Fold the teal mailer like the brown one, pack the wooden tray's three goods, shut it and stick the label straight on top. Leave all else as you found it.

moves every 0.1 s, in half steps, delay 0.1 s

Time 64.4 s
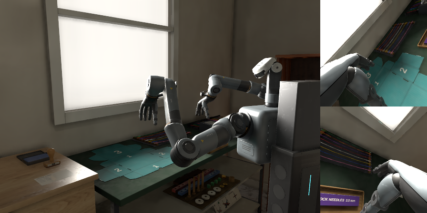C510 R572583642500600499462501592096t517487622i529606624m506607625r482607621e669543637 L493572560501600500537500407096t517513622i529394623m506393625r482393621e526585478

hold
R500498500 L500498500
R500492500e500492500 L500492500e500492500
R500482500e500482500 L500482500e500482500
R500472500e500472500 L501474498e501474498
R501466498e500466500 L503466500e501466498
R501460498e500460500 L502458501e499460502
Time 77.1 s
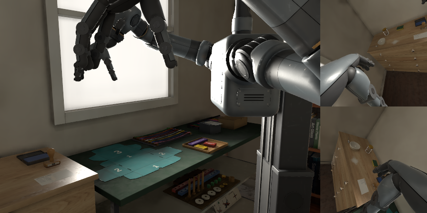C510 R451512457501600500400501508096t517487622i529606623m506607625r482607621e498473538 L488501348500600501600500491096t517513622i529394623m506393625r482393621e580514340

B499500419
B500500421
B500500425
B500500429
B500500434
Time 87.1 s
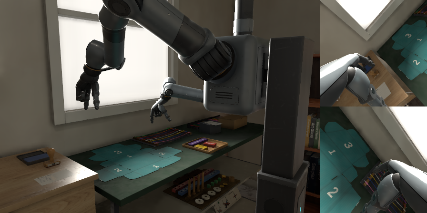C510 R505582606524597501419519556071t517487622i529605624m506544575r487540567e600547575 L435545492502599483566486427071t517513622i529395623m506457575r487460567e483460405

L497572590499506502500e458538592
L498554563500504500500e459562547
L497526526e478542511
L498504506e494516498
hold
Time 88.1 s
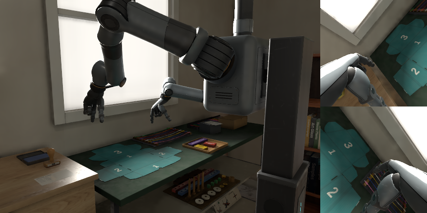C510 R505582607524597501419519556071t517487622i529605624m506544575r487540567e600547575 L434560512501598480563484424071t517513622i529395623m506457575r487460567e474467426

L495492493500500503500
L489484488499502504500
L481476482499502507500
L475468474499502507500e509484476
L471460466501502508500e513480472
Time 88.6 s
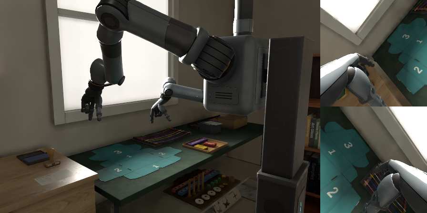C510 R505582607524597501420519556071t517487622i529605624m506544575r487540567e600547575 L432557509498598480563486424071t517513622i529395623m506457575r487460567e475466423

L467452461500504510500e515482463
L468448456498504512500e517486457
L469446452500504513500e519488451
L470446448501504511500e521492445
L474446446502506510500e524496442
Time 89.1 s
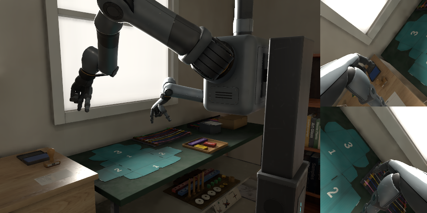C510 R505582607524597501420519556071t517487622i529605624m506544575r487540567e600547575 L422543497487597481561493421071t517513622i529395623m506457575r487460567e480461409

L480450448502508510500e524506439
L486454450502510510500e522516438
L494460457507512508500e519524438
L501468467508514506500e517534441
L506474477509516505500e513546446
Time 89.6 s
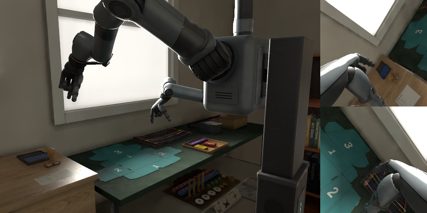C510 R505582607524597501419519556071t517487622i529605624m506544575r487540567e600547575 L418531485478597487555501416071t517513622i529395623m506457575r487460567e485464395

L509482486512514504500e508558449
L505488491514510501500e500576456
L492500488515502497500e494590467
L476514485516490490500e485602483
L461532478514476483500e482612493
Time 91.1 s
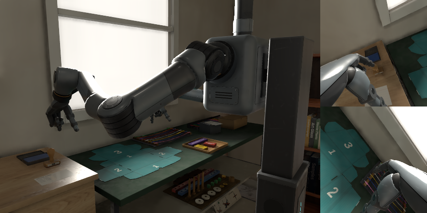C510 R505582606524597501420519556071t517487622i529605624m506544575r487540567e600547575 L412565490523597504584483449071t517513622i529395623m506457575r487460567e477536407

L545536591485522506500e502536584
L546526589485526509500e504528578
L547516585486528511500e506520572
L545508581489530514500e508516566
L540502571490528515500e510512557
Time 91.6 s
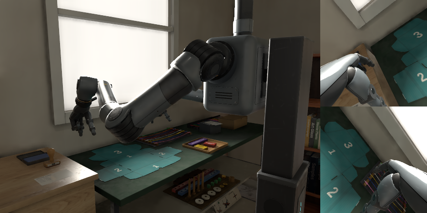C510 R505582607524597501420519556071t517487622i529605624m506544575r487540567e600547575 L424575514518597486574478437071t517513622i529395623m506457575r487460567e477545429

L535500559491526514500e508508548
L527496545494520511500e507506536
L520496532497514507500e504504527
L514496521498510506500e505502517
hold
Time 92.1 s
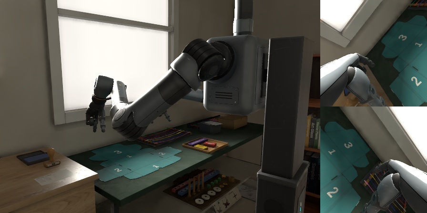C510 R505582607524597501420519556071t517487622i529605624m506544575r487540567e600547575 L432575529503597477561480424071t517513622i529395623m506457575r487460567e479547441

L502500501
hold
hold
R500502500 L500504500
R500520500 L500524500
R500542500 L501550498
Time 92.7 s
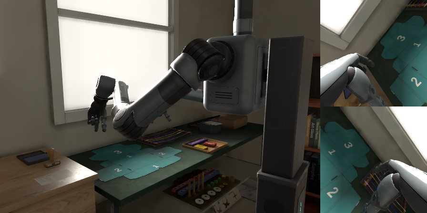C510 R505582607524597501420519556071t517487622i529605624m506544575r487540567e600547575 L433575530501597476560481422071t517513622i529395623m506457575r487460567e480547442

R500568500498502499500 L501586498
R500588500 L500610500
R500600500500500500500 L500624500
R499596502 L500620500
R500576500 L503596500
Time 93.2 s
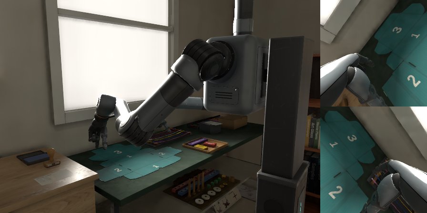C510 R505602607525597500420520557071t517487622i529605624m506544575r487540567e600551571 L433598530501597476560480423071t517513622i529395623m506457575r487460567e485552441

R501554498 L503566500
R501528498 L501534498
hold
hold
hold
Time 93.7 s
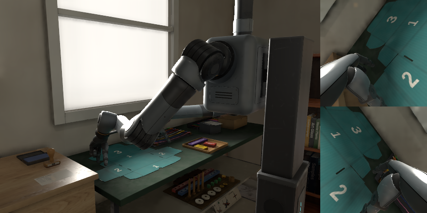C510 R505614606524597500420520557071t517487622i529605624m506544575r487540567e599554568 L433614530501597476560481423071t517513622i529395623m506457575r487460567e488555443

hold
R502508501500498500500 L500506503498502499500
R503518503500494500500 L502514504498506499500
R505528504498492499500 L503522505498508499500
R505532504498490499500 L502526507500510500500
R505528504500492500500 L501524506500508500500
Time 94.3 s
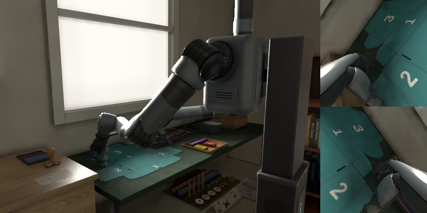C510 R506619607525597500418521553071t517487622i529605624m506544575r487540567e598554567 L433618531501597475557479420071t517513622i529395623m506457575r487460567e488555445

R503520503500494500500 L502516504500506500500
R503512500 L502508501500504500500
Ri500501500
hold
hold
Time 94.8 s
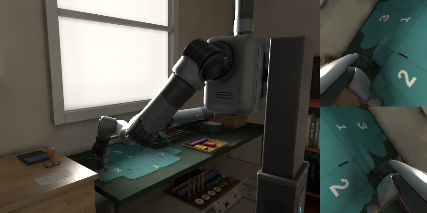C510 R507622608524597502416520550071t517487622i529606624m506544575r487540567e599554567 L433620531499597476553480418071t517513622i529394623m506457575r487460567e488555445

R503504493498504499500 L505504497498496499500
R508504484498508499500 L513502493500492500500
R515502476500512497500 L524500486500490500500
R521500468501512498500 L532500480499488502500
R529500464i500497501e536506493 L543498473499490502500i500502500
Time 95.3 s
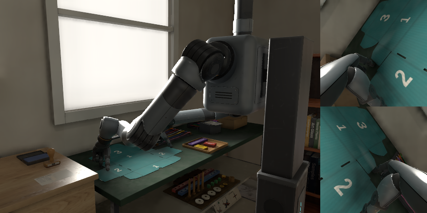C510 R508622605524597501418520554072t517487622i529607623m506544575r487540567e601556566 L436620530500597476557481420071t517513622i529394623m506457575r487460567e490557442

R538500466498500499500e544502497 L549498468i500503501
R543500473498496499500 L551500466498496499500i500501501
R543502476498496499500i500498500 L552500468498496499500e520512457
R542502477498496499500 L550500471
R538502485496496502500 L540502473503498497500i500501500
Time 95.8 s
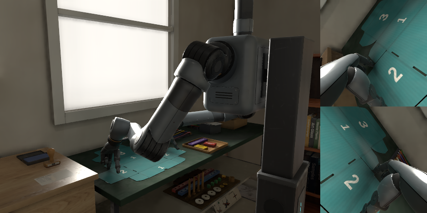C510 R519621596523597501419519555071t517487622i529605623m506544575r487540567e615557563 L451620521501597476562481424071t517513622i529394624m506457575r487460567e498562429

R519506505486492511500 L507506488514504486500
R499508530472488521500i500497501 L475508503526510475500
R487508541469488526500i500496501 L460510508528512471500
R487508538473492524500i500496501 L460508508527510476500
R492504522483496515500i500496501 L476502504517506485500i500495498
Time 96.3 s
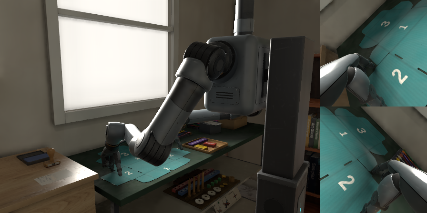C510 R521622599510599486412515545069t517487622i529602624m506544575r487540567e620554566 L450621520515598491555484418069t517513622i529399625m506457575r487460567e497561425

Ri500496501 L493500499i501494498
R502500501i499496501 Li501493498
Ri499495501 Li500496499
hold
R493504497i500496501 L501502506
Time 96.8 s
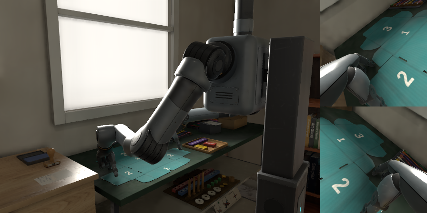C510 R520623602504598479410513542067t517487622i528597625m506544575r487540567e619553567 L447622521521598498552487416071t517513622i529394623m506457575r487460567e495560424

R484506492i500496501 L504504511
R482508488 L504502514
R487508487 L504502511500498500500
R493506489496498499500 L504498508504498498500
R498500490489498507500 L503492503509500492500
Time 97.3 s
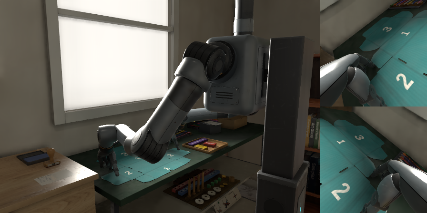C510 R517623601503598480411512543064t517487622i528591627m506544575r487540567e617553567 L448622523521598498553487416070t517513622i529397624m506457575r487460567e495560426

R496494492483498512500i500502500 L503486503514502486500i500496499
R495484493480498515500i500504500 L505482504519502482500
R493478492476498520500i501507499 L508480506525502479500i500495498
R490478487471496526500i501509499 L512480510530504476500i501494498
R480478476471498526500i501510498 L520480519529502474500
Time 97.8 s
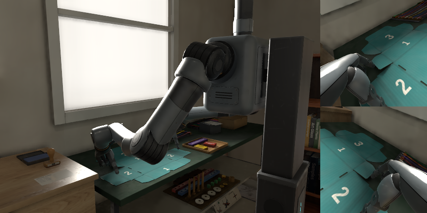C510 R517620600493594466410508542062t517487622i527588627m506544575r487540567e619552568 L448618523532594512553493415070t517513622i529397624m506457575r487460567e495560423

R469480462474502520500i501511498 L532484531522500476500
R458484450487502507500i501511498 L543488545506498487500
R452482448506504489500i501508498 L547482553489496504500i500502501
R450490438520506478500i501506498 L555488560475496518500
R449506436528506471500 L554504557467494525500
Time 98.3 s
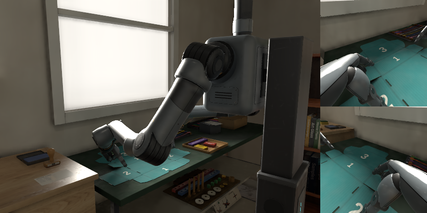C510 R508615590483587454410505543069t517487622i529601625m506544575r487540567e618554566 L457613533544587523554495416072t517513622i529392623m506457575r487460567e497562426

R452524445531504471500 L548524552467494528500i500501501
R462542461529504474500i500501500 L536542542471496526500
R476540475519504482500 L523542526481498518500
R490520490511502493500 L510520510491500508500
R500504497504500498500 L503502503497500503500
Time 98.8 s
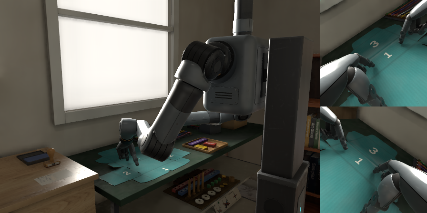C510 R498622578503597476414515549071t517487622i529605624m506544575r487540567e605560561 L467620544523597500559486421070t517513622i529396624m506457575r487460567e501564440

L501498498
hold
hold
hold
L500502500
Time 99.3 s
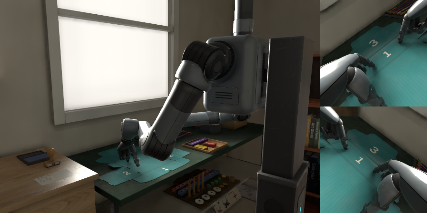C510 R498622578504597478414515550071t517487622i529605624m506544575r487540567e604560560 L468620544522598499559486421070t517513622i529396624m506457575r487460567e501564440

hold
hold
hold
R509486508 L480484486500506500500
R525472520500502500500 L457472468500510500500
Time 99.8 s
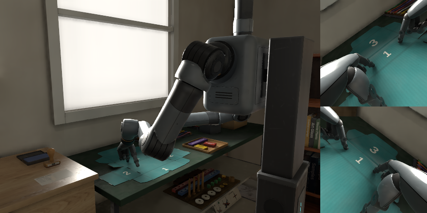C510 R498622578504597478414515550071t517487622i529605624m506544575r487540567e604560560 L467621544522597499559485420070t517513622i529396624m506457575r487460567e501564440

R547478546502500501500 L434478444502512501500
R567492570502494501500 L424492425502512501500
R575500582502492501500 L422498419502510501500
R569502577500492500500 L431500429502508501500
R548510555500494500500 L454510452
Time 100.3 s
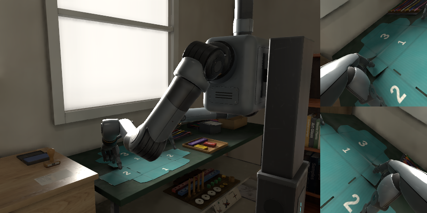C510 R513619594504598479413513547071t517487622i529605624m506544575r487540567e616555566 L449617527521598498551487415070t517513622i529396624m506457575r487460567e493559429

R523520526 L478522477
R508528509 L490528490
R505530504 L495530493
R502518501 L498518499
L500506500
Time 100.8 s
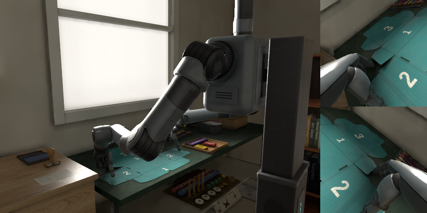C510 R518624600503598479411512545071t517487622i529605624m506544575r487540567e619553567 L444622522521598498550488414070t517513622i529396624m506457575r487460567e492558426

R502508501 L500504500498500499500
hold
hold
R495506496 L505504507
R490504490 L511502512i500498499
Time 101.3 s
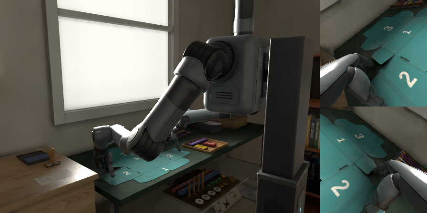C510 R518624600503598480411512545071t517487622i529606624m506544575r487540567e619553567 L444622521521598498550488414071t517513622i529395624m506457575r487460567e492558426

R487502487 L513502513
R489502488 L510502510
L507502508
Li500495498
R496504492
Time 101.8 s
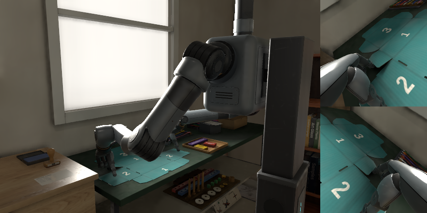C510 R517623598503598480412512546070t517487622i529604624m506544575r487540567e618554566 L445622523520598498550488415069t517513622i529398625m506457575r487460567e493559427

Ri500501499 Li501494498
R496502492497498500500 L505502504500502497500i501493497
R498498493492498504500 L503498503505502494500
R498492496487496510500i500499500 L503492503512502489500i501494497
R497484497483496515500i500498501 L503484503515502484500
R497480495479498519500i500497501 L503480503518502481500
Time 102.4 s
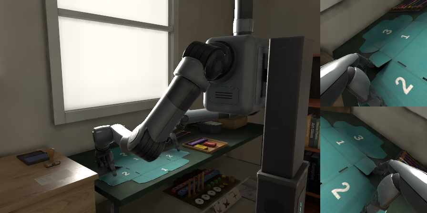C510 R517622598498596474411511545070t517487622i529603624m506544575r487540567e620553567 L446621523526596504550490414070t517513622i529396624m506457575r487460567e493559426

R495480493475498524500i500496501 L505478504525502476500i501494498
R492480491473500524500i500496501 L508480509529500474500
R482478481475502521500i500496501 L519480521525498476500
R471478466480504515500i500497501e497504497 L532480531514496483500
R459480452497504497500i500498501e487506497 L544480544497494497500i500499499
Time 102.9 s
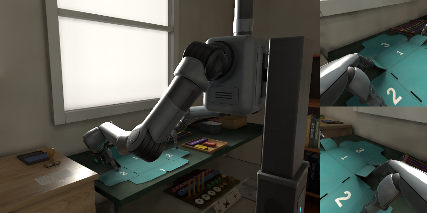C510 R514617595481587455410503544067t517487622i528598625m506544575r487540567e621552567 L449616527544587522549498413073t517513622i529391622m506457575r487460567e493559425

R449484443514506483500i500499500 L554486554480494512500i500500499
R444498439524506473500i500499500 L557498559471494523500i500501500
R445516440530506470500 L556516555467496528500
R455536453530504470500 L545534547470496527500
R468546466525504476500 L532544534475496524500
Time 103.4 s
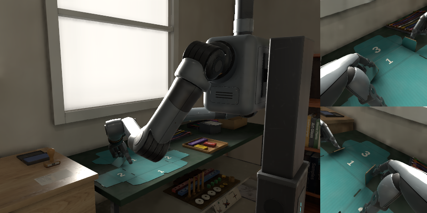C510 R501616581492594466414511549065t517487622i528594626m506544575r487540567e612557564 L462615540533594509554489417070t517513622i529396624m506457575r487460567e496561433

R482532481514502486500 L516532518486498514500
R495514493507500495500 L506512505495500506500
Ri500501500 L500502500
Li500498499
hold
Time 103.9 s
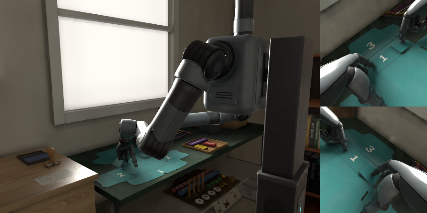C510 R497621577502598478416513553065t517487622i528594626m506544575r487540567e605559560 L466621544522598499557486419070t517513622i529397624m506457575r487460567e499563440

Ri500501500
Lm500499500
R501508498
Ri500502500
Lm500500501
Ri500503499
L497486497501502498500
Ri500504499 L491458492503506497500
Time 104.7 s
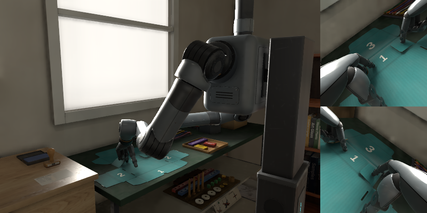C510 R497621577501598478416513553065t517487622i528594626m506544575r487540567e605560560 L466620544522597499556486419069t517513622i529399625m506456575r487460567e499563439

Ri500504499 L476436478508510491500
L456430459515508484500
Ri500504499 L434450441520506478500
L419482429526506475500
L423508433529506474500
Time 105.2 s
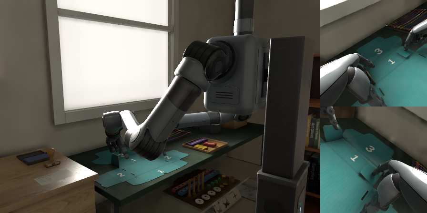C510 R497621576501598478416513553066t517487622i528596626m506544575r487540567e605560560 L456606534534593509549490414069t517513622i529399625m506456575r487460567e493559430

L444526452523504478500
Ri500501500 L467532474517504483500
L486534489510502490500
Ri500501500 L510526510500500500500
Ri500500501 L539506537486496511500
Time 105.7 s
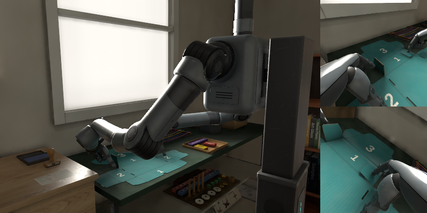C510 R497621576501598478416513552066t517487622i528597626m506544575r487540567e605560560 L445613525548585523546498411069t517513622i529399625m506456575r487460567e490557426

L557498557475494521500
L563510559469494529500
Ri500501499 L554526551469494529500
Ri500502499 L541544541473496527500i501495498
Ri500504498 L525540526482498519500i501494498
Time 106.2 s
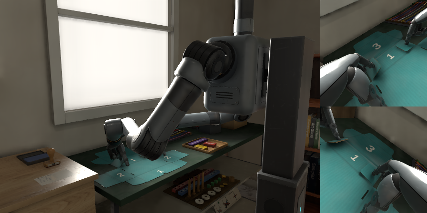C510 R497621576501598478416513552066t517487622i528597626m506544575r487540567e605560560 L459617537528596503552488415069t517513622i529399625m506456575r487460567e494560432

L511522512i501493498
L503510503496500502500i501492497m500500499
L500510500
Ri500500501 Li501494498
Ri500499501
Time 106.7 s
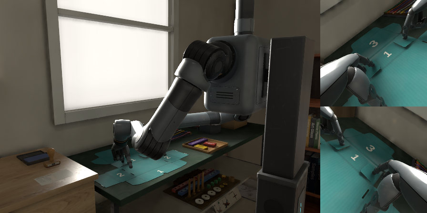C510 R497621576502598478416513552068t517487622i528599625m506544575r487540567e605560560 L461620539521598498553487416072t517513622i529393623m506456575r487460567e496561437

Ri500498501
Ri500498500
R495502493501500496500 L500502500497500500500
R481486472508504496500i500499500 L504484501498500509500i500499500
R478468451517508501500 L509466495502498517500
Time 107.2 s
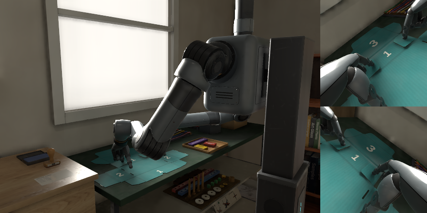C510 R496620574502598481417513554067t517487622i528598625m506544575r487540567e603561559 L461619540518598498554488417073t517513622i529391622m506456575r487460567e497562436

R507454441525510517500 L521456474517496524500i500501500
R544456443529510531500i500499500 L533458447531492528500i500502501
R577468462528518538500 L534470420538484526500i500502501
R595484484524530540500i501506499 L523484402538472523500i500502501
R610498507519546534500i501508498e613504383 L497496387533452519500i500502501
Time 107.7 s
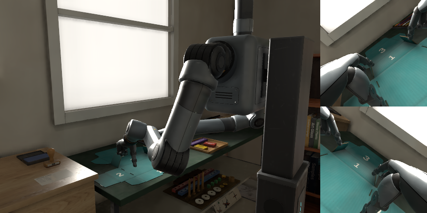C510 R505611564479598504426481564067t517487622i528597626m506544575r487540567e619565547 L467610528497598521562519423072t517513622i529393623m506456575r487460567e510566418

R613504520514554527500e590494390 L475502385527444514500
R597508527509542518500i500502499e567486421 L464510401516458508500
R573514531504524508500e546482460 L463516429506476505500
R546524532e529486490 L463524454
R529528528e516492503 L470528473500496500500
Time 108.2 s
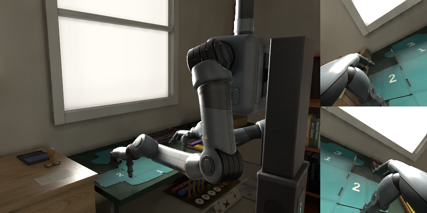C510 R529612571466591522456464582069t517487622i529601625m506544575r487540567e641564525 L459611504478592534581536453071t517513622i529394624m506456575r487460567e543567406

R513516516e506498505 L483516486
R505504504
hold
hold
L500502500
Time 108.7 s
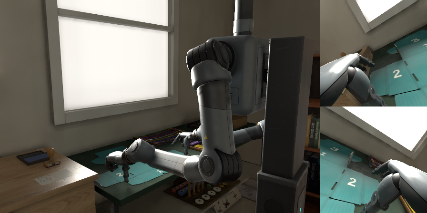C510 R531615573467592522456464582069t517487622i529601625m506544575r487540567e643563525 L456614502478592534581536454071t517513622i529395624m506456575r487460567e542567406

hold
R498508499 L500508503
R497520497500502500500 L501518506500502500500
R496526499 L501524506
R496524499 L499526504
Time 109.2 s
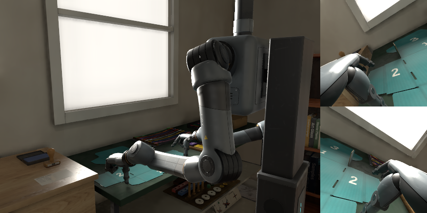C510 R531619573467592523457464583069t517487622i529601625m506544575r487540567e642564524 L456617503478592534581536453071t517513622i529395624m506456575r487460567e542568407

R497516497 L499518504
R500516497
hold
Rt502499500
Lt502500500
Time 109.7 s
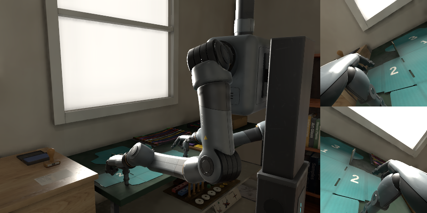C510 R530619573467592522456465583068t516488622i529601625m506544575r487540567e641564524 L456618503479592533581536453071t516513622i529395624m506456575r487460567e542568408

R495510496 L503510505
R491504492t503498500 L508506509
R486500489 L511506512t503500500
R486500491 L511504512t504500500
R492494494499502507500 L505498507507500498500
